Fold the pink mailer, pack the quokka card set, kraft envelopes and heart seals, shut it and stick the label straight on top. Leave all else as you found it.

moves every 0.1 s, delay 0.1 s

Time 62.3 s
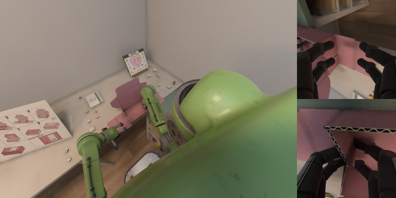C554 R497676366496596529424516437000t519505640i518521646m482506643r482492644e527629277 L453665301529582549430553452045t518531647i518469647m482469646r482530646e457635200 E459554

Le504500491
L501501500
hold
L500502501t500503500i500497500m500497500r500503500
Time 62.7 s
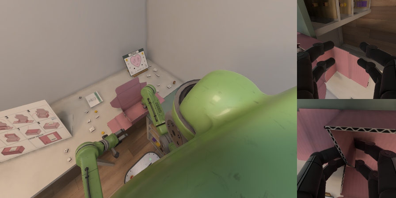C554 R497675366496596529424516437000t519505640i518521646m482506643r482492644e527629278 L455668295534580549432557453045t518531647i518469647m482469646r482530646e460634194 E459554

L499514501t500507500i500493500m500493500r500508500
L497526501500501500500i500493500r500507500
L496532503
L494529505500501500500
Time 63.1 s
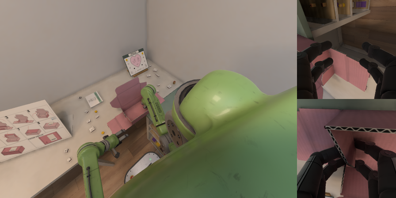C554 R497675366496596529424516437000t519505640i518521646m482506643r482492644e527629278 L455673295534580549432557454056t518536647i518464647m482464646r482536646e460635194 E459554

L490518511
L487505515
L491491511
L497482504
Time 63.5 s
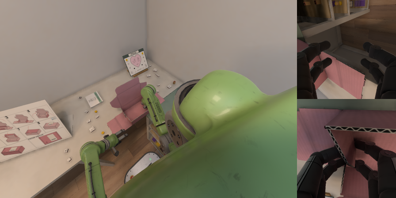C554 R497675366496596529424516437000t519505640i518521646m482506643r482492644e527629278 L451681299535580548432557454059t518538647i518462647m482463646r482538646e459637198 E459554

L500477500
L501477502
L498479513501501498500
L494482526501501495500
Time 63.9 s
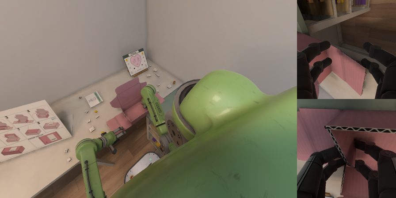C554 R497675366496596529424516437000t519505640i518521646m482506643r482492644e527629278 L450673300535580548432557454059t518538647i518462647m482463646r482538646e458636200 E459554

L491480530501501492500
L491476528501501491500
L495472525502501492500
L500470524502501493500r500498500
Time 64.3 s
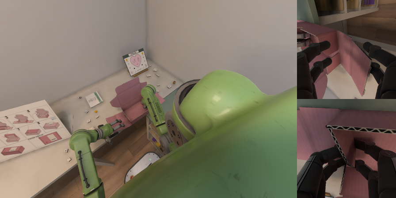C554 R497675366496596529424516437000t519505640i518521646m482506643r482492644e527629277 L448664310543576549437564456059t518538647i518462647m482463646r482540646e453635212 E459554

L507471523r500497500
L512473523500501498500
L518476523499500500500
L522479523498500502500
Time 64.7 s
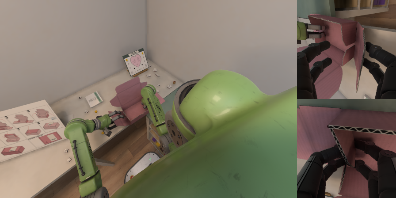C554 R497675366496596529424516437000t519505640i518521646m482506643r482492644e527629277 L450652320549572549441569458060t518539647i518462647m482463646r482538647e449632223 E459554

L526484524497499504500
L528489525496499505500t501499500r500500501
L529494525495499506500r500501500
L529498526494499508500t500498500
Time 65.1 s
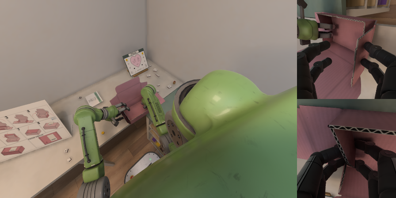C554 R497675366496596529424516437000t519505640i518521646m482506643r482492644e527629277 L459646330545576547438564454061t518539647i518462647m482463646r482537647e449628232 E459554

L528506525494499508500t500498500
L526514522494499508500
L522523518493499508500t500497500
L518526515494499508500
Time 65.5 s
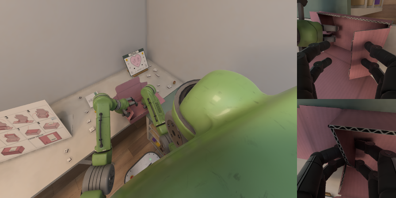C554 R497675366496596529424516437000t519505640i518521646m482506643r482492644e527629277 L470648340535585539432552448062t519540647i518462647m482463646r482538647e452623244 E459554

L511519509t499496500
L504508503499500501500
L500502499500500500500
hold
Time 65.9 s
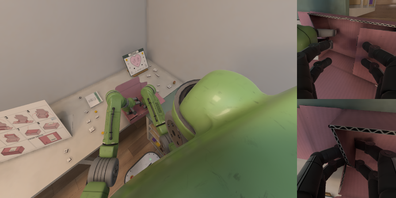C554 R497675366496596529424516437000t519505640i518521646m482506643r482492644e527629277 L475656344528590534429543444058t518536647i518462647m482463646r482538647e455622249 E459554

Lt500501500
L500500500t500502500
L496497498501501499500t500503500
L483486491504503496500
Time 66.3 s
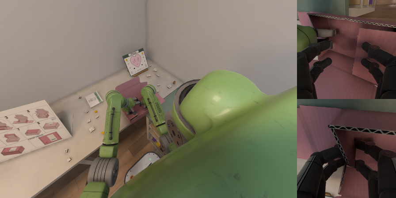C554 R497675366496596529424516437000t519505640i518521646m482506643r482492644e527629277 L475655343528590534429543445057t518535646i518462647m482463646r482538647e455622249 E459554

L469475483506505493500t500504500
L460472476508505492500
L458476472510504493500t501503500
L458484469511503493500
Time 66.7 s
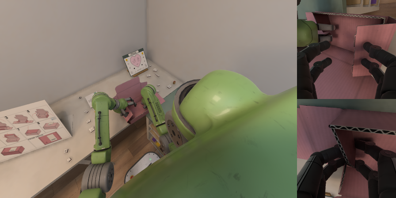C554 R497675366496596529424516437000t519505640i518522646m482506643r482492644e527629277 L464647338537584539430553452060t518538646i518462647m482463646r482538647e450623243 E459554

L458491467511502494500t500499500
L458500467509502495500
L458508468508502496500
L459518471506501498500
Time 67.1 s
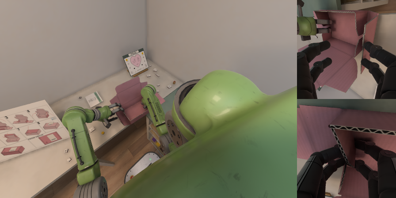C554 R497675366496596529424516437000t519505640i518521646m482506643r482492644e527629277 L447643325545574550434565463061t519539646i518462647m482463646r482538647e446627229 E459554

L464522475504500501500
L478515485
hold
L500501500
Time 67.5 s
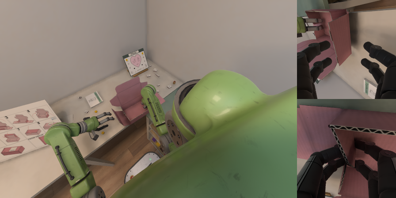C554 R497675366496596529424516437000t519505640i518521646m482506643r482492644e528629277 L433649315547570554434568468060t518539646i518462647m482463646r482538647e446630222 E459554

hold
L501505501500499499500t500497500i500503500m500503500r500497500
L502523503499494496500t500491500i500509500m500509500r500491500
L505539506498489494500t500498500i500502500m500501500r500498500
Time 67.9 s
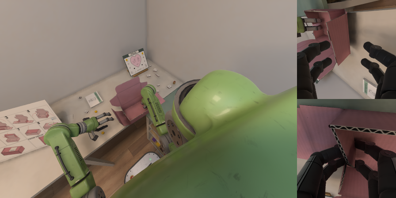C554 R497675366496596529424516437000t519505640i518522646m482506643r482492644e527629277 L433650315546570554434568468059t518538646i518463647m482463646r482538647e446630221 E459554

L513535511499489495500t500492499i500512498m500512498r500488498
L519520514501491498500t500497500i500503500m500502500r500497500
L523504516502494500500t500496500i500504500m500504500r500495500
L524494517502496501500t500498500i500503500m500502500r500497500
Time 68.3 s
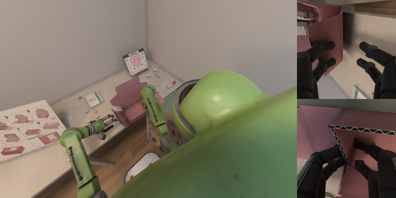C554 R497675366496596529424516437000t519505640i518522646m482506643r482492644e528629277 L438663319543568559444572459041t518530646i518472646m482472646r482528646e450634218 E459554

L524489518503497502500t500489497i500517496m500517496r500483496
L525490518503497502500t500480494i500528490m500528490r500472490
L526494518503497502500t500481494i500525490m500526490r500474490
L525500517502497502500t500509503i500484505m500487504r500513504
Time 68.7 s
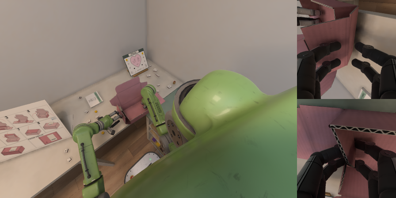C554 R497675366496596529424516437000t519505640i518522646m482506643r482492644e527629277 L447660327539567564445572458014t518518643i518488642m482487642r482513642e451634217 E459554

L523508516502497502500i500471509
L520514514501497503500t500513504i500472508m500482506
L514515510496499506500i500482503r500508502
L508512506490501511500
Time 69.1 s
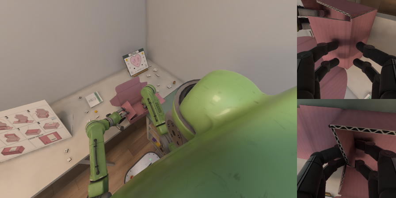C554 R497675366496596529424516437000t519505640i518521646m482506643r482492644e527629277 L456662333534566567444571458036t518526646i518473646m482476646r482523646e452635218 E459554

L505509505486503513500
L505510505484503513500i500500499m500502499r500498499
L505510505483503513500t500496499i500511498m500507498r500492498
L504511505483503512500t500494499i500514498m500509498r500491498
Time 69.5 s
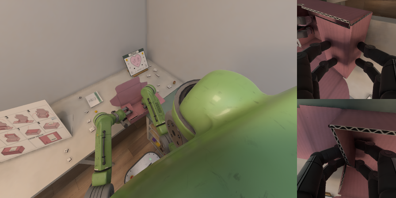C554 R497675366496596529424516437000t519505640i518521646m482506643r482492644e527629277 L459667335524581553432553449047t518527646i518463647m482474646r482526646e452633228 E459554

L504512504482503511500i500510499m500507499
L505514504482503510500i500504499
L505515505481502510500i500500499
L505516505481502510500i500499500
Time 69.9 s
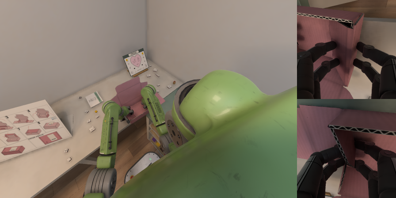C554 R497676366496596529424516437000t519505640i518521646m482506643r482492644e528629278 L459670336511594532423528442033t518524646i518475646m482480645r482521645e454627242 E459554

L505517504481501510500t500498500m500499501r500498500
L505516503483501509500t500499500i500498501m500497502r500498500
L504511502489500505500t501500500i500497501m500496502r500498500
Lr500498500
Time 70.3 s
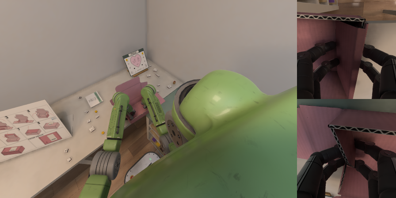C554 R497675366496596529424516437000t519505640i518521646m482506643r482492644e527629277 L460676337497600507420502440036t518525646i518473646m482478646r482525646e457619256 E459554

Lt500499500i500497500m500499500r500497500
Lt500498500i500499500m500501500r500496500
Lt500493498i500506498m500506498r500489497
L499502499t500485495i500518495m500518494r500477492
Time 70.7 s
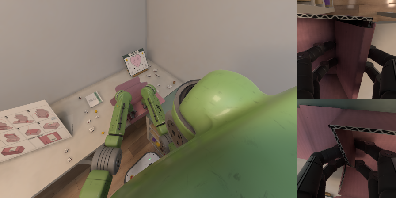C554 R497675366496596529424516437000t519505640i518521646m482506643r482492644e527629277 L460676337495600503420498440041t519528647i518470646m482476647r482527647e458617259 E459554

L498502498500501499500t500484495i500518495m500519494r500476492
L498500498501501498500t500485496i500515496m500519494r500476492
L499499498503500496500t500486496i500511497m500517494r500477492
L498499498504500494500i500513495m500519492r500477491
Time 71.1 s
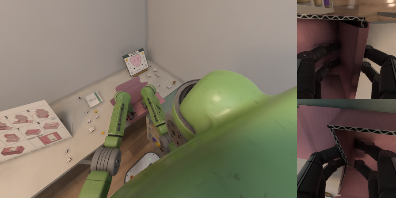C554 R497675366496596529424516437000t519505640i518521646m482506643r482492644e527629277 L459677336496600503420499440022t519520645i518482643m482482645r482519645e457618257 E459554

L498498498506501492500t500488496i500514495m500520492r500478491
L499497499507501491500t500489496i500513495m500519492r500479491
L500496499508501490500t500490496i500511495r500480491
L500495500508501489500t500495498i500501499m500506497r500488495
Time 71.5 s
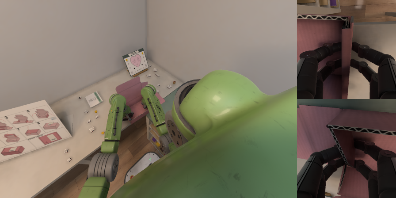C554 R497675366496596529424516437000t519505640i518520646m482506643r482491644e528629277 L458677335505599510420510441006t519513643i518491641m482491643r482512643e455621252 E459554

L501495500508501491500t499500500i500495502m500499500r500494498
L502495500508500500500t500503501i500492503m500496501r500498500
L504495500508499510500t500505502i500491503m500494502r500501501
L505495499508498517500t500505501i500491502m500496500r500501500
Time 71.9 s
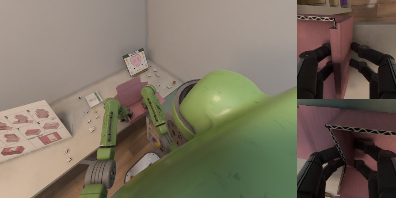C554 R497675366497596529424516437000t519505640i518520646m482506643r482491644e528629277 L458676335514597520421523443012t518514644i518487643m482489644r482513644e453625246 E459554

L505495499508498521500t500497500i500501500m500504499r500493498
L504495499507496522500t500492499i500507499m500509498r500489497
L504496499505496520500t500488497i500514496m500515495r500482494
L503496500503497512500t500491497i500510497m500510496r500485494
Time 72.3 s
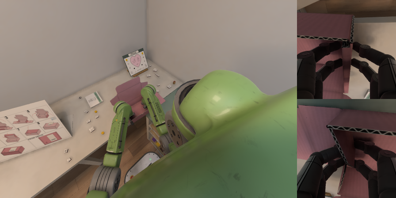C554 R497676366496596529424516437000t519505640i518520646m482506643r482491644e527629277 L458675335486594530419507442016t518516645i518484644m482490643r482515645e458627241 E459554

L503497501502499504500t500496499i500501500m500503499r500491497
Lt500499500i500493502m500500501r500495498
Lt500501500i500491503m500498501r500497499
Lt500499499i500496501m500501499r500494497
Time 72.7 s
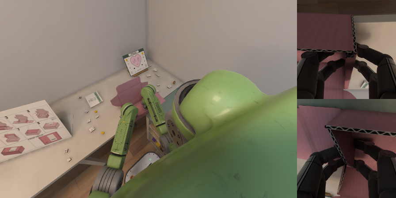C554 R497676366496596529424516437000t519504640i518520645m482506643r482492644e527629277 L459674334476592532420500440009t518514645i518489643m482491644r482513646e460628240 E459554

L500498501t500490496i500510496m500512494r500483492
L499498500t500481491i500523489m500523487r500471484
L499498500500500501500t500480490i500523488m500524486r500469482
L500498500i500517491m500525485r500471483
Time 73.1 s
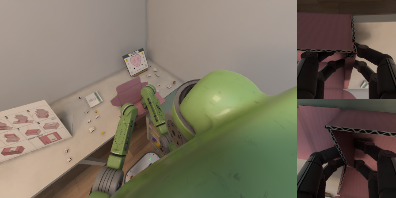C554 R497676366496596529424516437000t519504640i518520645m482506643r482492644e527629277 L458674334476592532420500440005t518512644i518492641m482492643r482512645e460628240 E459554

L500499500500499501500t500483491
hold
hold
hold
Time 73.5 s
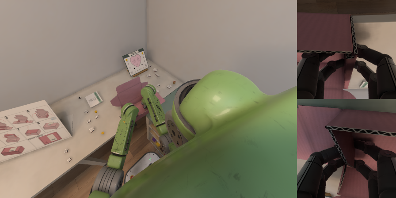C554 R497676366496596529424516437000t519504640i518520645m482506643r482492644e527629277 L458674334474591531420498439004t518511644i518492641m482492643r482511645e460628240 E459554

R500504498t500504497i500499500m500496498r500505498
R500501499500500500500t500499500i500500501m500500501r500500501
R499500500i500501500m500501500r500499500
Rt500499500i500502500m500502500r500499500
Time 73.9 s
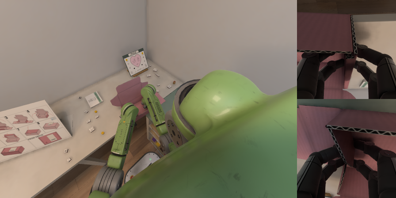C555 R497675366496596528424516437002t519502641i518520646m482507643r482490645e527629277 L458674334474591531420498439004t518511644i518492641m482492643r482511645e460628240 E459554

Rt500499499i500503500m500502499r500498499 L500500499500500500500
Rt500498500i500505501m500503500r500497500
Rt500481503i500513501m500512502r500489501
R501498498t500471505i500521501m500519503r500484502 L500499498t500486493i500513494m500522488r500475486
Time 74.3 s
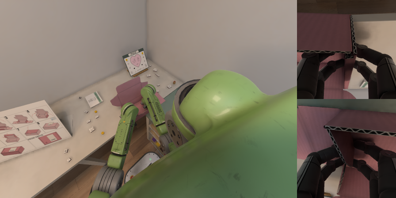C555 R497675366496596529424516437006t519499641i518521645m482510643r482487645e527629277 L458674334474591531420498440004t518511644i518492641m482492643r482511645e460628239 E459554

R501485498t500472504i500530500m500522503r500480501 Lt500491496i500507497m500516492r500481490
R501470497t500482502i500530499m500517502
R500460498i500512500m500509501 Li500508497
R498460497499501501500i500496500
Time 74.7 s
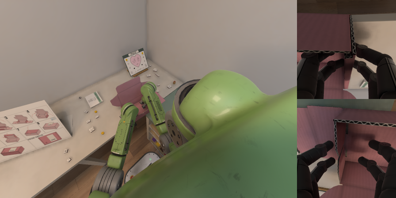C555 R497668365496596529424516437068t519468646i518552645m482533647r482467646e527627277 L458674334474591531420498440005t518511644i518491642m482491643r482511645e460628239 E459554

R488466493495503508500t500498500i500489501
R477473488490505516500i500490501
R468482485486506523500i500492501
R464490483484507526500i500494500
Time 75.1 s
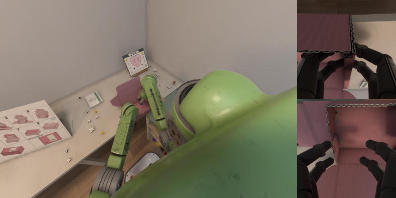C555 R491655362483596521420499440061t519465646i518542646m482534647r482466646e526621280 L458674334474591531420498439005t518511644i518491642m482491643r482511645e460628239 E459554

R461493482483508527500i500495500
R461495482483508527500i500496500
R464504482484508526500
R468513482485507524500
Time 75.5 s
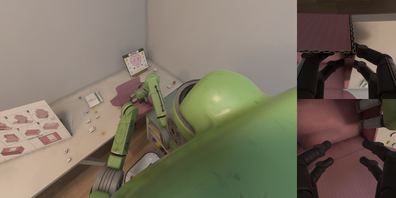C555 R474652354450587503423457454055t519465646i518536647m482534647r482466646e526618281 L458674334474591531420498439005t518511644i518491642m482491643r482511645e460628239 E459554

R472520483487506522500
R475523485489506519500
R480524488492504513500
R485521491496502507500
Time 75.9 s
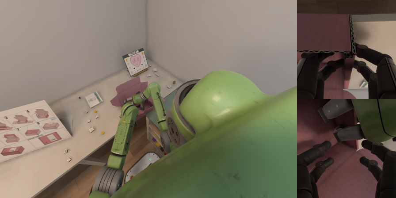C555 R462660348428569494435430470054t519465646i518536647m482534647r482466646e527622278 L458674334474591531420498439005t518511644i518491642m482491643r482511645e460628239 E459554

R492513495499501503500
hold
hold
hold
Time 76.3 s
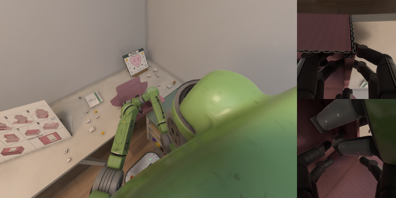C555 R459664347425566493438427472054t519465646i518536647m482534647r482466646e528624277 L458674334474591531420498439005t518511644i518491642m482491643r482511645e460628239 E459554

hold
hold
R500499498
hold
hold
R499499498
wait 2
R500501499 L499500500
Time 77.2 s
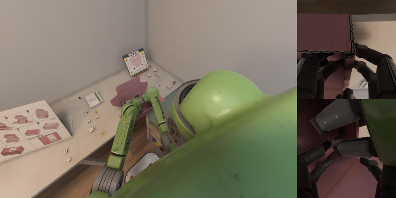C555 R459664346425566493438427472054t519465646i518536647m482534647r482466646e528624276 L458674334474591531420498439005t518511644i518491642m482491643r482511645e460628239 E459554

R500503499500499501500 L499501502
R500505500 L500502502
R501506500
R501507500 L500501498
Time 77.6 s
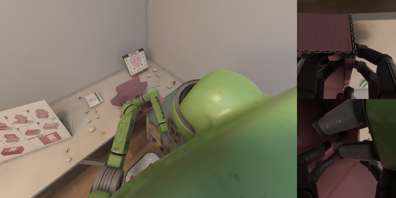C555 R459666347425565492439426472054t519465646i518536647m482534647r482466646e527625277 L458675335474591531420498439005t518511644i518491642m482491643r482511645e460628240 E459554

R502507499 Li500509496r500480489
R502508500 L500502498t500490495i500511495m500518491r500479488
R502510500i500496500 L500503498t500488494i500514493m500521489r500476486
R502513500i500493500 L500504498t500486493i500517492m500524487r500473484
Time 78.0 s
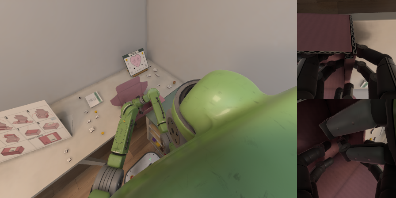C555 R459668347424565492439426472059t519465646i518541647m482534647r482466646e527625277 L458675335474591532420499439004t518511644i518491642m482491643r482511645e460628240 E459554

R502514500i500489500 L500505498t500485492i500518490m500525485r500471482
R502514500i500484500 Li500518491
R501514500i500479500 L500505498m500525486
R500512499t500501500i500489501m500497499r500502500
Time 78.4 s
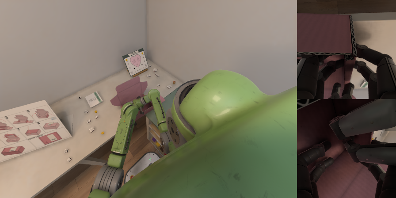C554 R460671349423564492441425472070t519465646i518551646m482534647r482466646e527626279 L458675336474591532420499439003t518511644i518492641m482492643r482511644e460628241 E459554

Rt500506500i500482501m500488498r500511499 Lt500485493
Rt500510498i500473500m500480495r500520496
Rt500509498i500471500 L500505498
Rt500492501i500477502m500511502r500489502
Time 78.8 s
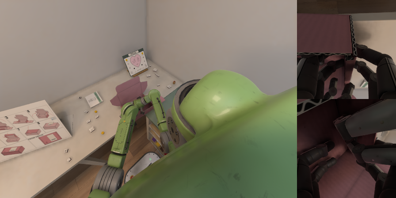C554 R460672349423563492441424472067t519473645i518556645m482524644r482476645e527627279 L458675336474591532420499439003t518511644i518492641m482492643r482511644e460628241 E459554

Ri500473501 Lt500489495i500512494m500518491r500479489
Rt500490502i500469501 L500504498t500497499i500504499m500506498r500493498
Rt500493501i500465500 L500502498t500501500i500499500m500499500r500501500
Rt500493501i500462499 L500501498t500501500
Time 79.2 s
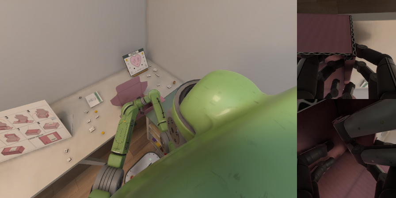C554 R460672349423563492441424473069t519470645i518555645m482532646r482467647e527627279 L458675336474591532420499439005t518511644i518491641m482491643r482511645e460628241 E459554

Rt500493501i500459497 L499499498
Rt500493501i500457496m500501500 L499497499
Rt500492502i500454495 L499497500
Ri500452493 Lm500503499
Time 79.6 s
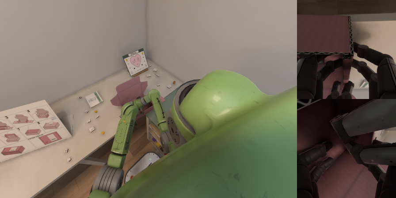C554 R460671349423563492441424473068t519468646i518552646m482534646r482465647e527627280 L458674335474591532420499439008t518513644i518488642m482488644r482512645e460628241 E459554

Ri500450492 Li500503499m500504499
Rt499493501i500450491 L499499501i500504499
Ri500450490 Li500504498m500505498
R502511499i500450489 Li500505498
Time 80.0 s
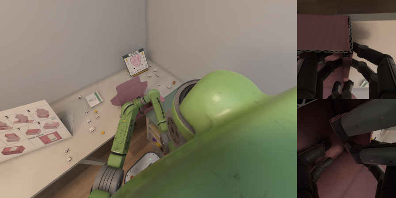C554 R460671349423563492441424473067t518465647i518549647m482535646r482465647e527627280 L458674336474591532420499439008t518512644i518488642m482488644r482512645e460628241 E459554

R501505498t500494500i500450488 Lm500506497
R499498497i500450487
R499493497t500498500i500452487 Li500505498m500506497
R500492498t500504500 Li500505497
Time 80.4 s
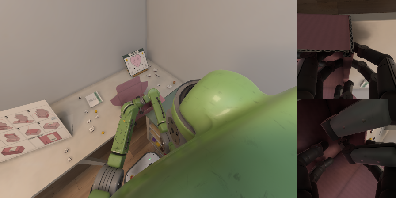C554 R459668348423564492440425473062t518460647i518538647m482535646r482465647e527626279 L458674335475591532420499440008t518512644i518489642m482488644r482512645e460628241 E459554

R503494499t500505499i500463487 Li500506497m500507497
R505497499 Lm500508497
R505502499i500475490
R504507500i500478491 Li500507497m500509497
